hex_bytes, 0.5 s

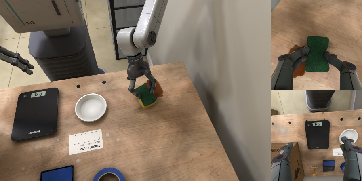R -417 432 340, 0 100 1, 98 0 20, 126, tips 0 -75 146, 12 74 147, -12 74 147. L 48 612 374, 27 86 -44, -85 0 -52, 40, tips 0 29 146, 12 -27 146, -12 -30 147. Camera 1293, 1 85 53, 100 -2 0

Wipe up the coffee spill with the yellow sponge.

7FE7F98018008008000008008008008008008008008008007986258B9800800800CF18007DF7F38008077FC8008167FF
